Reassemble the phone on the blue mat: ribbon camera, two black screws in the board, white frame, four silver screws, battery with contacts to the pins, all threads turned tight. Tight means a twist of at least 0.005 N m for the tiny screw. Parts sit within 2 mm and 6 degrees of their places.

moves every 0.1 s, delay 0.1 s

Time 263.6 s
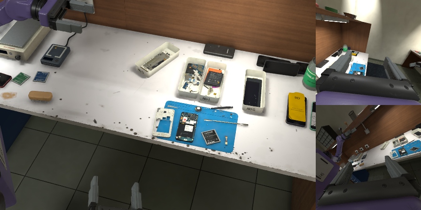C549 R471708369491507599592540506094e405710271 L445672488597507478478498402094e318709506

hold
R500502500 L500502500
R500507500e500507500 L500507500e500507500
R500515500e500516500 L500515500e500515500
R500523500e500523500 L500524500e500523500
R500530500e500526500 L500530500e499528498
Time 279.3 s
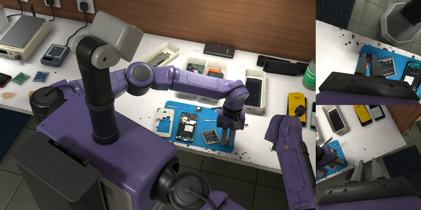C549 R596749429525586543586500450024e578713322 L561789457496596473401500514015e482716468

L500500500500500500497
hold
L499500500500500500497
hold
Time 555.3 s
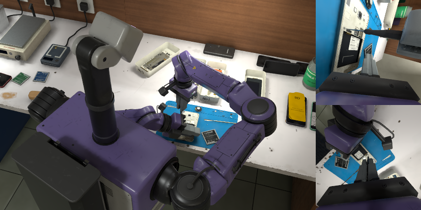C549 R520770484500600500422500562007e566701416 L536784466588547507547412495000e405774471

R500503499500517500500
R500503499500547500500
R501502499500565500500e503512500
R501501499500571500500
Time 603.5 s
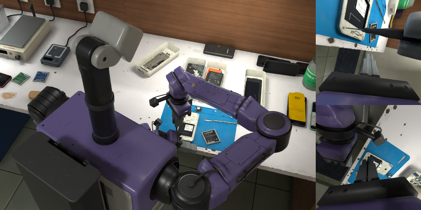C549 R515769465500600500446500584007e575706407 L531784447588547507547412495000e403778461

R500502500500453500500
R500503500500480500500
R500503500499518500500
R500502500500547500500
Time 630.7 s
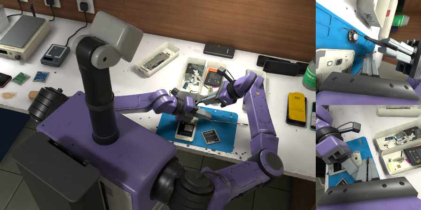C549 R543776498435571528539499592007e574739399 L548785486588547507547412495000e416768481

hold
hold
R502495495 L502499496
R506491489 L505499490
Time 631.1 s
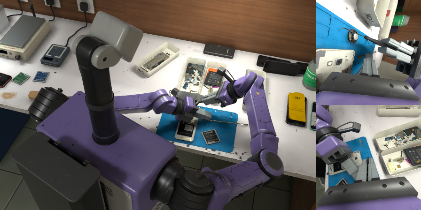C549 R543776498435571528539499592007e574739399 L548785486588547507547412495000e416768481

R512491479 L510499480
R516495472 L513500473
R516500473e511504475 L513500473e514511484
R513501479 L510500478e512509486
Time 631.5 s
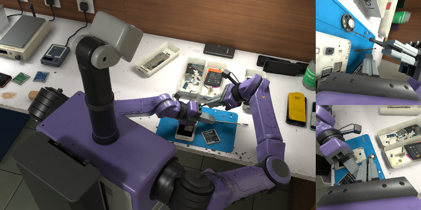C549 R547773491435571529540499592007e578739393 L551784479588547507547412495000e419770479

R507501488 L506500487e507506491
L502500495
hold
hold
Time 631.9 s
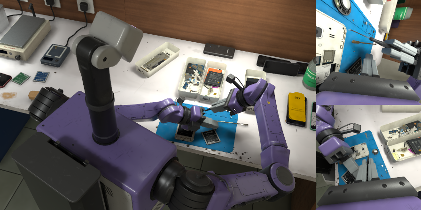C549 R550774487435571528539499592007e580740388 L553785475588547507547412495000e422772475

hold
R500500500
hold
hold
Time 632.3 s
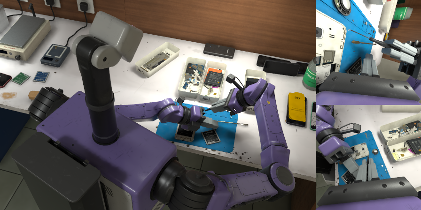C549 R550774487435571528539499592007e580740388 L553784475588547507547412495000e422772475

R499501500
R499503500
R499504500
R499504500
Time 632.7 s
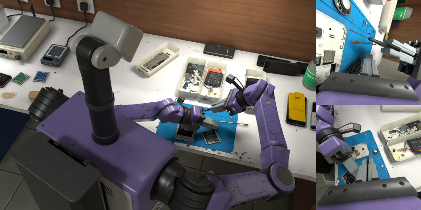C549 R550774487435571528539499592007e580740388 L553784475588547507547412495000e422772475

hold
R500502499
R500502500
hold
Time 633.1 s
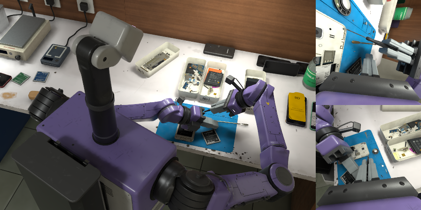C549 R549775487435571528539499592007e580740388 L553784475588547507547412495000e422772475

R499501500
R499500500
hold
hold
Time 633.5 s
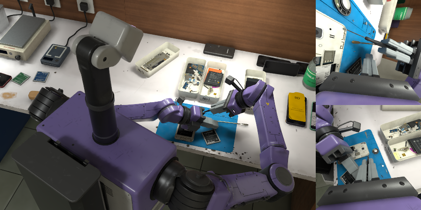C549 R549776487435571528539499592007e579741388 L553784475588547507547412495000e422772475

R499500500
hold
hold
R499501500
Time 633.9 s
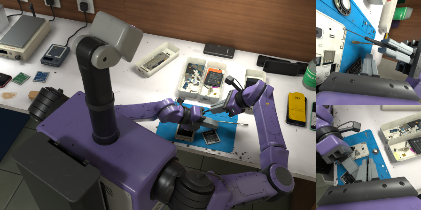C549 R549776487435571528539499592007e579741388 L553784475588547507547412495000e422772475

hold
hold
R499499500
R500498500
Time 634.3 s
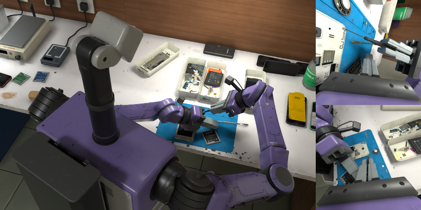C549 R549776487435571528539499592007e579741388 L553784475588547507547412495000e422772475

R500496500
R501496500
R502496500
hold
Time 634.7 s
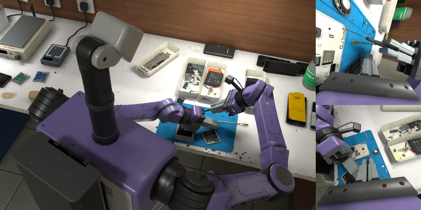C549 R549775487435571528539499592007e580740388 L553784475588547507547412495000e422772475

hold
hold
R500499499
hold
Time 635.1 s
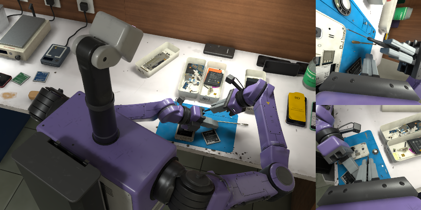C549 R549774487435571528539499592007e580740388 L553784475588547507547412495000e422772475

hold
R500501500
R500503500
R499504501
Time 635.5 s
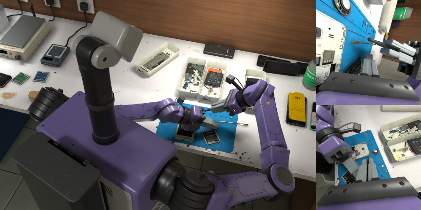C549 R549774487435571528539499592007e580740388 L553784475588547507547412495000e422772475

R499503500
R499502500
hold
hold
